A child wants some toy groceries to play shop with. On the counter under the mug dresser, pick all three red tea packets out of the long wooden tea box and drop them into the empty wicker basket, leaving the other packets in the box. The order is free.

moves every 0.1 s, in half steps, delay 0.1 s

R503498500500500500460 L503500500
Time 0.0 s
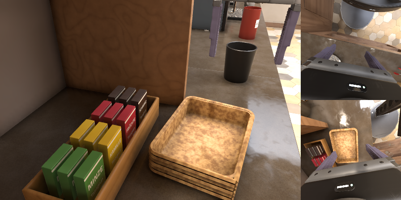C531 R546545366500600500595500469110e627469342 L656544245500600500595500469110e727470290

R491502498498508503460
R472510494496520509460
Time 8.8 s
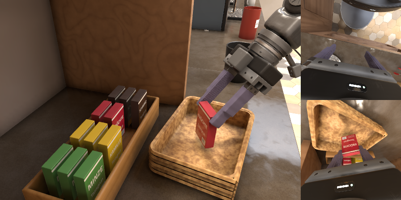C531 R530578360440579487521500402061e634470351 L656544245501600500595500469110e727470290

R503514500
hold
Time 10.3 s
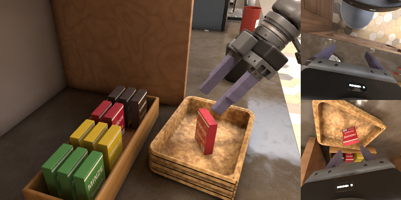C531 R526566362439579495508500400069e634468342 L656544245500600500595500469110e727470290

R423492500499534502500
R427492501500534503500
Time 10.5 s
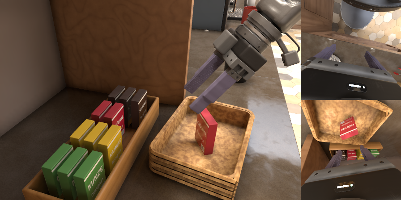C531 R517566362439579503495500400069e627469339 L656544245500600500595500469110e727470290

R429494502500532503500
R427498501499526502500
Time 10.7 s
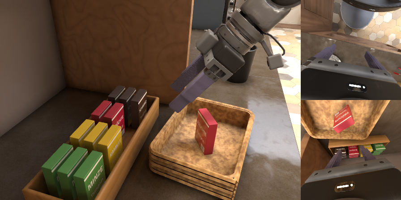C531 R509566362440579511483501402069e620471337 L656544245500600500595500469110e728470290

R423502500499520502500e436524539
R424506501499514502500
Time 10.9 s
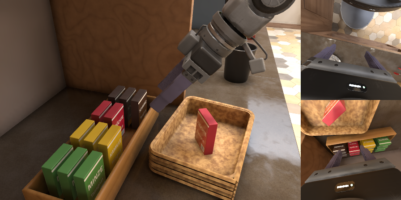C531 R500566363441579516474500404069e613474341 L656544245500600500595500469110e728470290

R435512504500508503500
R455514506
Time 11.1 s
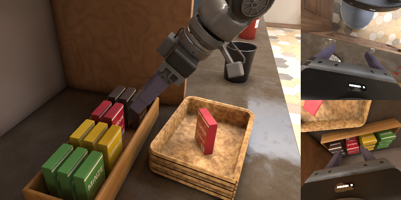C531 R491567363442579519469500405069e606477348 L656544245500600500595500469110e728470290

R480510500
R496504499
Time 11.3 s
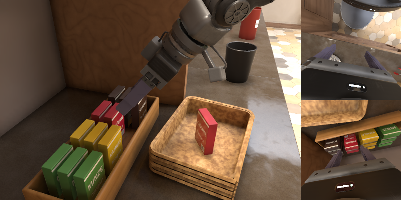C531 R487569363442579519469500405069e604479350 L656544245500600500595500469110e728470290

hold
hold
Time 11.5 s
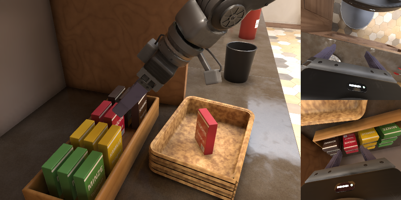C531 R487569363441579520469500405069e603479350 L656544245500600500595500469110e728470290

hold
R495510504e488506499
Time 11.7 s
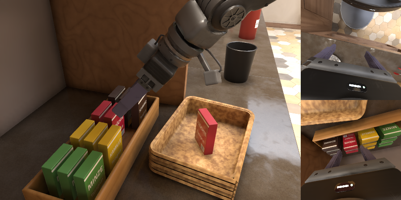C531 R487569363441578519469500405069e603479350 L656544245501600500595500469110e728470290

R486522509498498499500e476516505
R477532508
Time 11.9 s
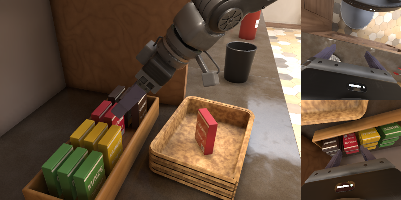C531 R485571363441579519469500405069e602480350 L656544245500600500595500469110e728470290

R473536512
R478530509
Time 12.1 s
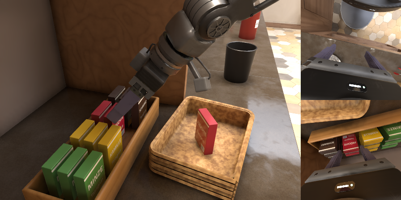C531 R481576365442579518470500405069e597484353 L656544245500600500595500469110e728470290

R486520505
R494506501
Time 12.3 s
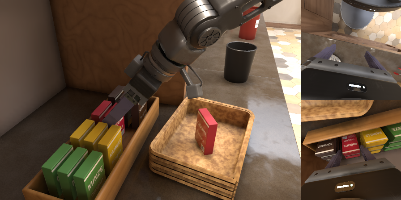C531 R479579366442579518470500405069e595486354 L656544245500600500595500469110e728470290

hold
R502498501
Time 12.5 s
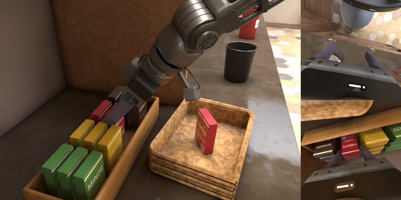C531 R479579366441579518470500405069e595486354 L656544245500600500595500469110e728470290

R502498501500500500497
hold
hold
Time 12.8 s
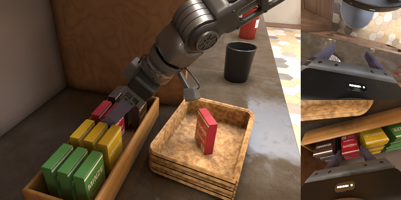C531 R479579366442579518470500405069e594486354 L656544245501600500595500469110e728470290

hold
R502498501500500500497
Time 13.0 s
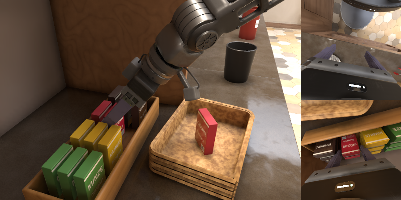C531 R479579366442579518470500405066e594486354 L656544245501600500595500469110e728470290

hold
R503498500500500500497
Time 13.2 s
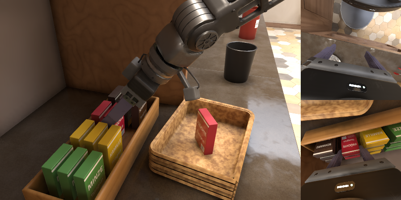C531 R479579366442579518470500405063e594487354 L656544245501600500595500469110e728470290

hold
hold
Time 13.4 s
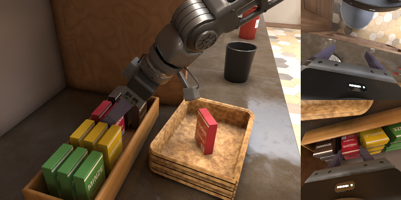C531 R479579366442579518470500405062e594487354 L656544245501600500595500469110e728470290

R502498501499500502497
hold
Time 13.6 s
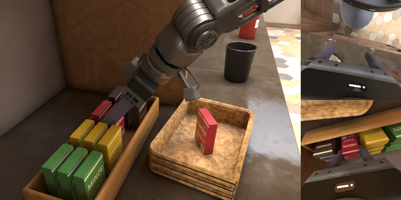C531 R479579366442579518470500405061e594486354 L656544245501600500595500469110e728470290

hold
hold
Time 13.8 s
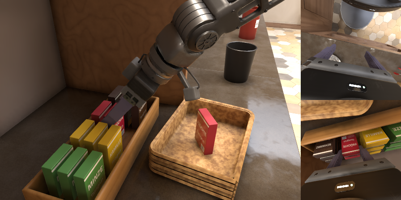C531 R479579366441579518470499405061e594486354 L656544245501600500595500469110e728470290

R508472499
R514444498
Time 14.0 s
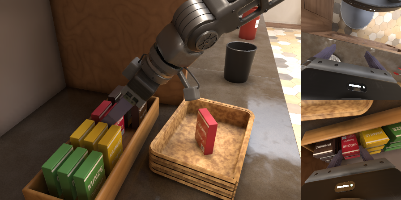C531 R480577366441579518470499405061e596485354 L656544245501600500595499469110e728470290

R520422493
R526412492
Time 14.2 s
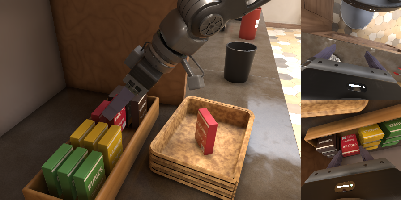C531 R482569365441579518470499405061e600482351 L656544245501600500595499469110e728470290

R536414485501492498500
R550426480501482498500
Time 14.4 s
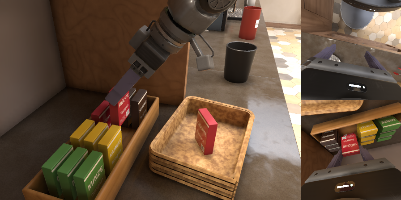C531 R485559363441579517472500404062e606478348 L656544245501600500595499469110e728470290

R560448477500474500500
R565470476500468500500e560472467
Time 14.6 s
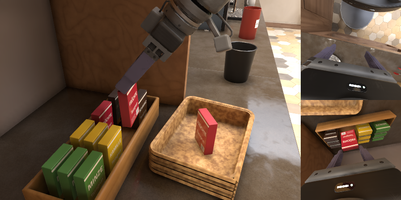C531 R492553361439579512481500402062e613474342 L656544245501600500595499469110e728470290

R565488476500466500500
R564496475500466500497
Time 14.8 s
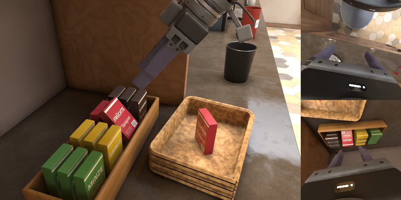C531 R499552358438579504494500400058e620471339 L656544245501600500595499469110e727470290

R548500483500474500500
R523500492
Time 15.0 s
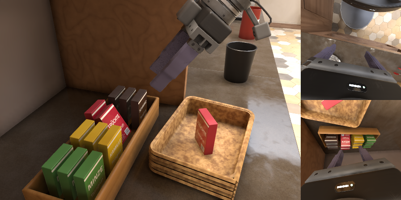C531 R504551356438578497505500400056e624470339 L656544245501600500595499469110e727470290

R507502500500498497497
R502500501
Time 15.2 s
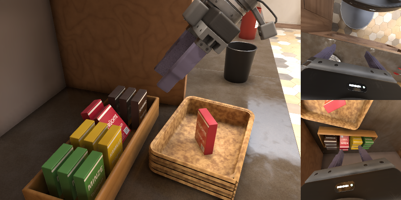C531 R505552356438579497506500400053e624470339 L656544245501600500595499469110e727470290

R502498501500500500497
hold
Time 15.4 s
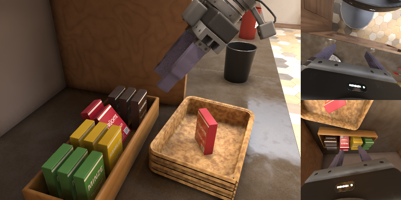C531 R505552356439579497506500400050e624470339 L656544245501600500595500469110e727470290

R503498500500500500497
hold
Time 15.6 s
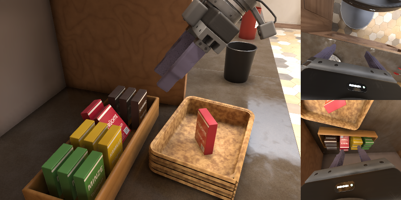C531 R505552356439579497506500400047e624470339 L656544245500600500595500469110e727470290

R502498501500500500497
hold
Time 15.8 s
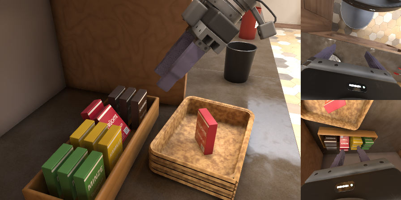C531 R505552356439579497506500400044e624470339 L656544245500600500595500469110e727470290

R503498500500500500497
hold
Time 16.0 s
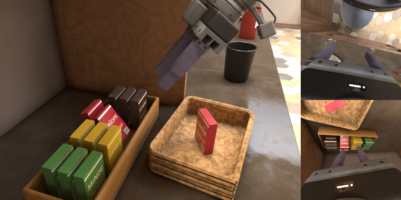C531 R505552356439579497506500400041e624470339 L656544245501600500595500469110e727470290

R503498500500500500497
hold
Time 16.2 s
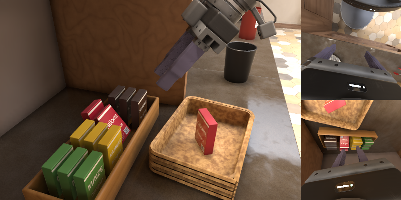C531 R505552356439579497506500400038e624470339 L656544245501600500595500469110e727470290

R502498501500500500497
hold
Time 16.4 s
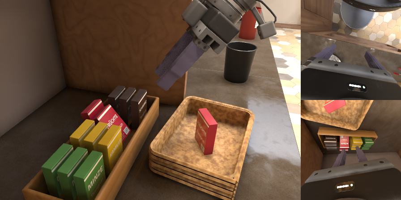C531 R505552356439579497506500400035e624470339 L656544245501600500595500469110e727470290

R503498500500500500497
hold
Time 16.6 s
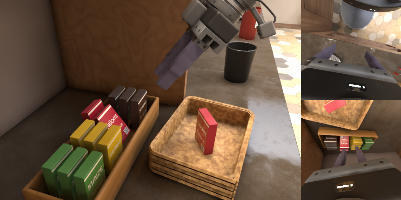C531 R505552356439579497506500400032e624470339 L656544245501600500595500469110e727470290

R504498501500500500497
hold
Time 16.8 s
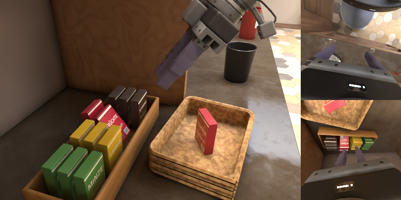C531 R505552356439579497506500400029e624470339 L656544245501600500595500469110e727470290

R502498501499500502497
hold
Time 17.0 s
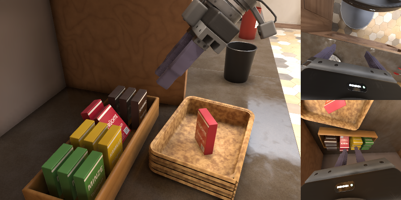C531 R505552356439579496506500400026e624470339 L656544245501600500595500469110e727470290

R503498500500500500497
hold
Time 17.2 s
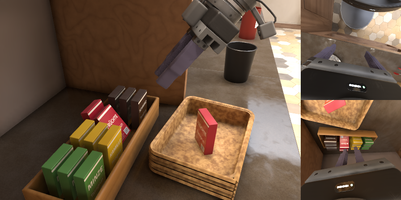C531 R505552356439579496506500400023e624470339 L656544245501600500595500469110e727470290

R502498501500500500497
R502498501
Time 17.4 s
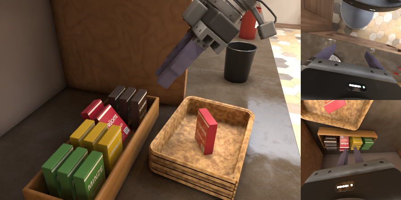C531 R505552356439579496506500400020e624470339 L656544245501600500595500469110e727470290

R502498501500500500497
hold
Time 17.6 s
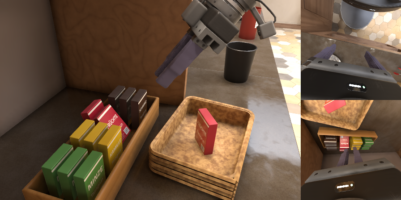C531 R505552356439579496506500400017e624470339 L656544245501600500595500469110e727470290

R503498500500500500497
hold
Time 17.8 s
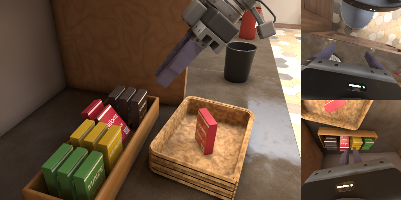C531 R505552356439579496506500400014e624470339 L656544245501600500595500469110e727470290

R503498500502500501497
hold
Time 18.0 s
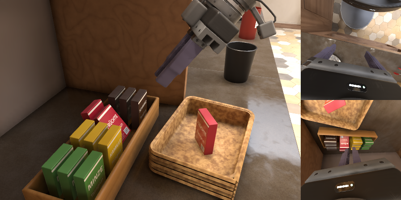C531 R505552356439579497506500400011e624470339 L656544245501600500595500469110e727470290

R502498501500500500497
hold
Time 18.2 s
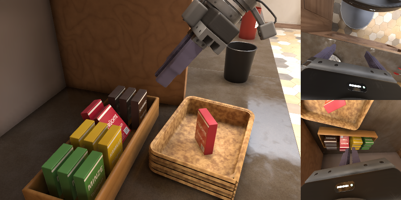C531 R505552356439579497506500400005e624470339 L656544245501600500595500469110e727470290

R502498501500500500540
R488506506499506502540
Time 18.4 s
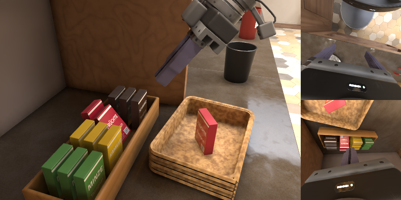C531 R505552356439579497506500400005e624470339 L656544245501600500595500469110e727470290

R469520514499516502540
R456530519500526500540
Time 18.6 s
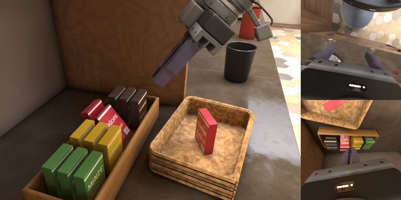C531 R501554357438579500500500400018e620471340 L656544245500600500595500469110e727470290

R449534522501532498540
R444536525500536500540
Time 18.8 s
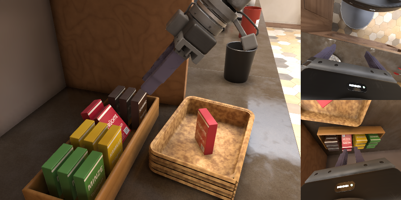C531 R495559359440579508488500401036e614473342 L656544245500600500595500469110e727470290

R441538526499538502534
R445540524500528503500
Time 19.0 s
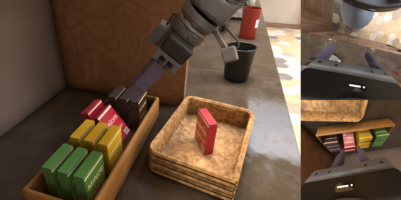C531 R488563362442580516474500403053e606477347 L656544245500600500595500469110e728470290

R453540520500514503500
R469530512
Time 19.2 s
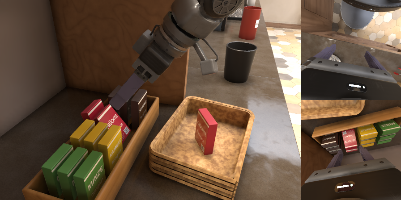C531 R482568364442579519468500405070e600481350 L656544245500600500595500469110e728470290

R488514506
hold
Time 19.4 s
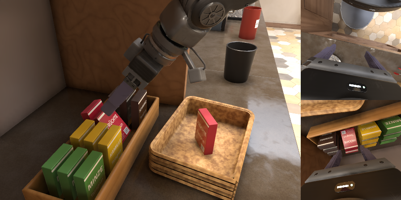C531 R480570365442579519468500405070e598483351 L656544245500600500595500469110e728470290

R503498500
hold
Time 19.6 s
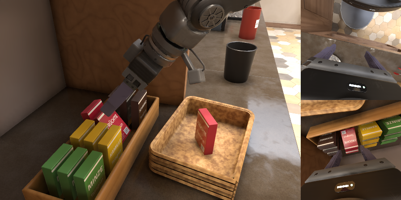C531 R480570365442579519468500405070e598483351 L656544245500600500595500469110e728470290

hold
R493508502
R484520505502500501500
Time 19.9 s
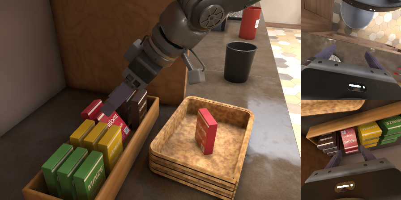C531 R480570365442579519468500405070e597484352 L656544245501600500595500469110e728470290

R478530509
R474534511
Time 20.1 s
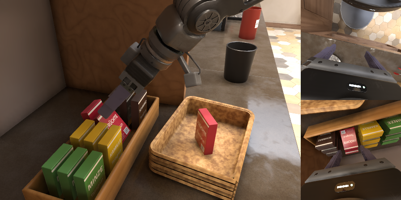C531 R478574366442579520468500405070e594486353 L656544245500600500595500469110e728470290

R478530509
R485522506
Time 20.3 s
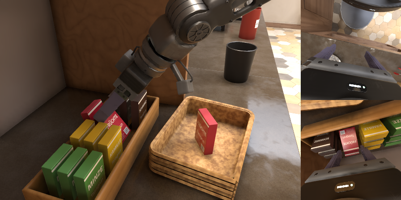C531 R474578367442579520468500405070e591489354 L656544245500600500595500469110e728470290

R495510504
hold
